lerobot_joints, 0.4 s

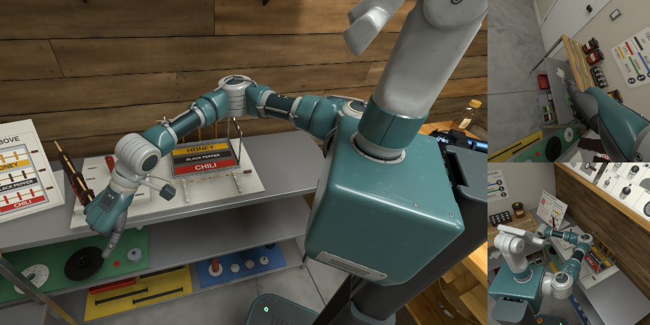R joints 82 18 -91 94 73 -51 -5, 527 145 194, 19 -6 -98, 17 98 -3, 0, tips 54 100 78, 23 47 56, 5 45 53, -12 42 47, -29 43 47. Torso joints 758. Base. Camera 146 370 760, 23 -71 -67, -93 -36 7
{"j1.pos": 82.0, "j2.pos": 18.4, "j3.pos": -91.1, "j4.pos": 94.0, "j5.pos": 73.5, "j6.pos": -50.7, "j7.pos": -4.9, "grip.pos": 0, "thumb_x.pos": 54.4, "thumb_y.pos": 100.4, "thumb_z.pos": 78.0, "index_x.pos": 22.5, "index_y.pos": 46.6, "index_z.pos": 56.2, "middle_x.pos": 5.0, "middle_y.pos": 44.6, "middle_z.pos": 53.1, "ring_x.pos": -12.1, "ring_y.pos": 42.0, "ring_z.pos": 47.1, "little_x.pos": -29.0, "little_y.pos": 43.1, "little_z.pos": 46.9, "t1.pos": 757.7, "forward.pos": 0.0, "left.pos": 0.0, "turn_left.pos": 0.0}

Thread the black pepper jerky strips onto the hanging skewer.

{"j1.pos": 81.3, "j2.pos": 35.4, "j3.pos": -92.7, "j4.pos": 112.4, "j5.pos": 80.5, "j6.pos": -50.1, "j7.pos": -20.5, "grip.pos": 0, "thumb_x.pos": 54.7, "thumb_y.pos": 99.8, "thumb_z.pos": 77.9, "index_x.pos": 22.7, "index_y.pos": 48.5, "index_z.pos": 55.0, "middle_x.pos": 4.9, "middle_y.pos": 46.9, "middle_z.pos": 52.6, "ring_x.pos": -13.1, "ring_y.pos": 43.4, "ring_z.pos": 46.7, "little_x.pos": -29.4, "little_y.pos": 44.2, "little_z.pos": 47.0, "t1.pos": 757.9, "forward.pos": 0.1, "left.pos": 0.0, "turn_left.pos": 0.0}
